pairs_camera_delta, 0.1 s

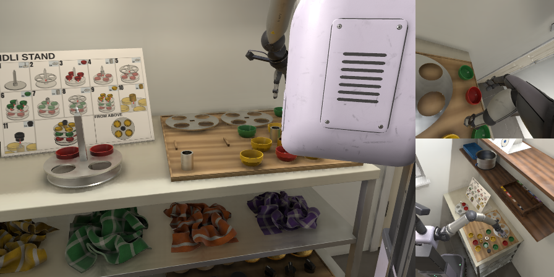R 248 -150 1139, -1 94 35, 70 -25 67, 69, tips 13 -1 104, 20 80 105, 5 80 105, -8 33 55. Base. Camera 384, 0 -94 -35

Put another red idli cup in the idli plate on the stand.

position x=+52 y=+31 z=+39 rotation rx=+0.0 ry=+11.9 rz=+4.0 grip=+1 thumb thumb_x=+0 thumb_y=+0 thumb_z=+0 index index_x=+0 index_y=+0 index_z=+0 middle middle_x=+0 middle_y=+0 middle_z=+0 ring ring_x=+0 ring_y=+0 ring_z=+0 | base forward=+0 left=+0 turn_left=+0.0
